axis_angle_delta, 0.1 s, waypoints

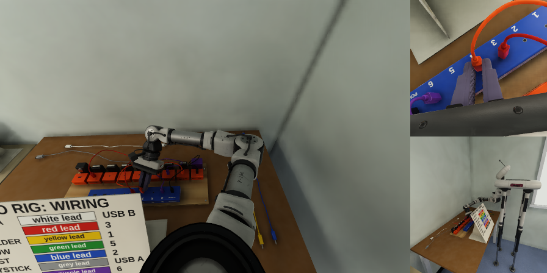R 554 237 875, -66 27 -70, 38 92 0, 11. Base. Camera 250 -3 1479, 69 -3 -72, -4 -100 0

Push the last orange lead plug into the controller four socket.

position: 0.0 0.0 -0.6; rotation: -0.35 -0.67 -0.66 0.5; gripper: 0.0
base: 0.0 0.0 0.0
